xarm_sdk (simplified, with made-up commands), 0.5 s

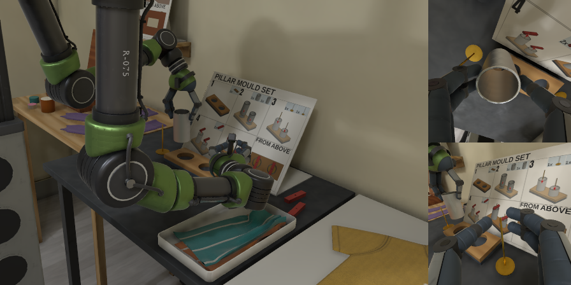R 492 -69 952, 79 61 0, 61 -79 0, 20, tips 0 -19 145, 12 18 147, -12 18 146. L 562 221 950, 2 1 -100, 38 -92 0, 48, tips 0 33 145, 12 -32 146, -12 -33 146. Base. Camera -279 -756 1394, 66 65 -39, 71 -70 5
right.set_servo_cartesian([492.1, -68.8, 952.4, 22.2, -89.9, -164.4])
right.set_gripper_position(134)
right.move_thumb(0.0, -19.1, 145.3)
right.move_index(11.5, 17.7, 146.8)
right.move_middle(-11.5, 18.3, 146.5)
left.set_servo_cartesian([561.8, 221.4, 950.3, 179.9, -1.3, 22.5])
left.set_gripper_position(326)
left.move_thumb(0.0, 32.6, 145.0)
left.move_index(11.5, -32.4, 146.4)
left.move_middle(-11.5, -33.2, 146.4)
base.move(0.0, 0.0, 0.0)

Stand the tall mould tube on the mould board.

right.set_servo_cartesian([491.8, -69.1, 952.5, 56.1, -89.9, -198.3])
right.move_thumb(0.0, -19.3, 145.9)
right.move_index(11.5, 18.0, 146.9)
right.move_middle(-11.5, 18.1, 147.2)
left.set_servo_cartesian([538.5, 168.6, 923.9, 180.7, 0.0, 22.6])
left.set_gripper_position(225)
left.move_thumb(0.0, 22.1, 142.5)
left.move_index(11.5, -24.1, 144.7)
left.move_middle(-11.5, -23.7, 144.5)
base.move(-0.1, 0.0, 0.0)
